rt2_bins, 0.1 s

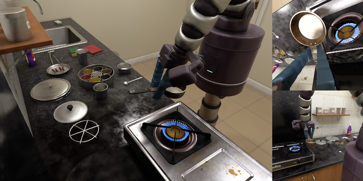R 574 123 1036, 27 -22 -94, 19 97 -17, 16. Camera 955 582 1485, -43 -69 -59, -85 53 0

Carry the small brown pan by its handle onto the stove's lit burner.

0 132 139 128 128 128 142 255
